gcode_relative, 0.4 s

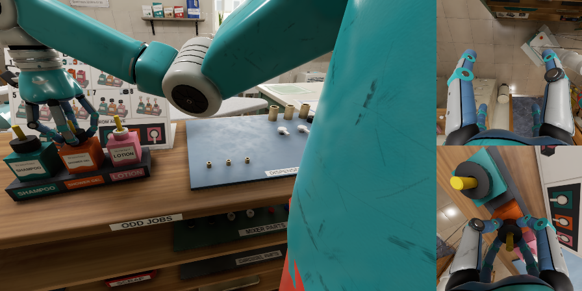R 547 -188 114, -1 1 -100, -45 -89 0, 34, tips 0 -23 123, 25 0 122, 0 24 123, -22 0 123. L 436 285 323, 0 0 -100, 0 -100 0, 126, tips 0 73 123, 73 0 123, 0 -73 123, -73 0 123. Base. Head -58 31. Camera 124 -76 280, 45 -73 -52, -85 -53 0

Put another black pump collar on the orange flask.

T1 G91 G1 X-0.4 Y-0.2 Z-0.1 A0.1 B0.0 C6.1 S35.2
T1 M100 (thumb) 0.0 -11.1 3.7
T1 M100 (index) 16.6 -1.0 6.0
T1 M100 (middle) -3.0 16.5 6.1
T1 M100 (ring) -13.6 -1.0 4.4
